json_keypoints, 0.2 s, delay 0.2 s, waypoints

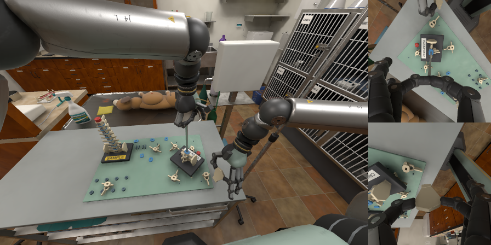R 336 -200 145, -17 40 -90, -95 -30 4, 40, tips 0 -33 130, 23 78 145, 0 25 131, -23 83 143. L 493 -97 299, 2 -3 -100, -59 80 -4, 0, tips 0 9 127, 23 -78 145, 0 -2 129, -23 -77 145. Base. Camera 138 -18 635, 73 -13 -67, -18 -98 0
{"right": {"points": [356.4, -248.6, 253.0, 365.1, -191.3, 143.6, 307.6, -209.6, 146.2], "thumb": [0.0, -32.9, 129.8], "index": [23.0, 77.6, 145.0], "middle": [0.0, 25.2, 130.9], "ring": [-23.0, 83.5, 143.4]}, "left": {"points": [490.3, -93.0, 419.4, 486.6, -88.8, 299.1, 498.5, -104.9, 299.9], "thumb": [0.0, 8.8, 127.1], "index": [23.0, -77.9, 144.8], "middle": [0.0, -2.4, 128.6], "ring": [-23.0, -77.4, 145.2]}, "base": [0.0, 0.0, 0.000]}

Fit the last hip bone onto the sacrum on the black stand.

{"right": {"points": [356.3, -248.1, 253.1, 358.6, -193.2, 143.9, 314.1, -207.2, 145.9], "thumb": [0.0, -27.9, 128.3], "index": [23.0, 77.7, 144.9], "middle": [0.0, 15.3, 127.0], "ring": [-23.0, 88.1, 139.3]}, "left": {"points": [489.2, -93.0, 416.8, 485.1, -88.4, 296.6, 497.1, -104.7, 297.2], "thumb": [0.0, -5.8, 116.7], "index": [23.0, -78.5, 144.6], "middle": [0.0, 20.9, 109.2], "ring": [-23.0, -78.0, 144.9]}, "base": [0.1, 0.7, 0.000]}
